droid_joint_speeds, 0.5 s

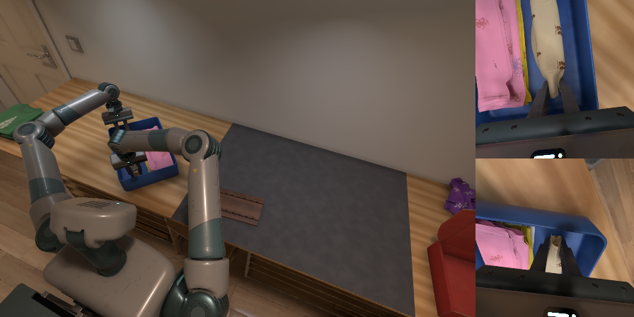R joints 118 -21 -102 84 -71 64 53, 440 319 920, 15 17 -97, -76 65 -1, 24. L joints 107 61 -102 78 111 -100 -113, 587 492 920, -17 -20 -96, -76 65 0, 24. Torso joints 569. Base. Camera -41 -351 1820, 63 25 -74, 40 -92 3

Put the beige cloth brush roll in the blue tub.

[0.00, 0.00, 0.00, -0.01, 0.00, 0.00, -0.01, 0.73, 0.00, 0.01, 0.00, 0.01, -0.01, 0.01, 0.00, 0.73, 0.000, 0.000, 0.000, 0.000]
